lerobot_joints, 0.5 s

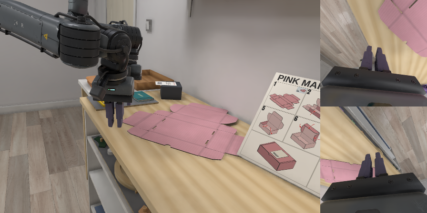R joints 28 -5 -8 54 -74 -80 -40, 485 -55 142, -11 17 -98, -84 -54 0, 13. L joints -8 -6 -9 98 -21 -84 -29, 398 86 142, 11 -18 -98, 85 53 0, 13. Torso joints 637. Base. Camera 893 -490 402, -50 80 -34, 84 55 6
{"right_j1.pos": 28.0, "right_j2.pos": -5.0, "right_j3.pos": -7.8, "right_j4.pos": 54.0, "right_j5.pos": -73.9, "right_j6.pos": -79.5, "right_j7.pos": -40.1, "right_grip.pos": 14, "left_j1.pos": -7.5, "left_j2.pos": -5.8, "left_j3.pos": -9.4, "left_j4.pos": 98.4, "left_j5.pos": -20.8, "left_j6.pos": -83.6, "left_j7.pos": -29.1, "left_grip.pos": 14, "t1.pos": 637.0, "forward.pos": 0.0, "left.pos": 0.0, "turn_left.pos": 0.0}

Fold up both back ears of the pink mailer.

{"right_j1.pos": 28.0, "right_j2.pos": -5.0, "right_j3.pos": -7.9, "right_j4.pos": 54.1, "right_j5.pos": -73.9, "right_j6.pos": -79.5, "right_j7.pos": -40.1, "right_grip.pos": 14, "left_j1.pos": -7.5, "left_j2.pos": -5.7, "left_j3.pos": -9.5, "left_j4.pos": 98.4, "left_j5.pos": -20.8, "left_j6.pos": -83.6, "left_j7.pos": -29.0, "left_grip.pos": 14, "t1.pos": 637.0, "forward.pos": 90.7, "left.pos": -58.3, "turn_left.pos": 18.2}
